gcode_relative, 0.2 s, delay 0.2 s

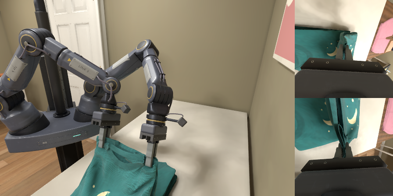R 419 148 204, 30 -30 -90, 50 -76 42, 9. L 583 264 204, 32 -34 -88, 49 -74 46, 7. Base. Camera 963 69 580, -84 41 -34, 44 90 -1

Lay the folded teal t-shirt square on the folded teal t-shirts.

T1 G91 G1 X-11.2 Y16.5 Z-16.7 A-1.5 B-0.1 C0.0 S5.5
T2 G91 G1 X-11.3 Y16.3 Z-17.6 A-1.5 B-0.3 C0.2 S3.7
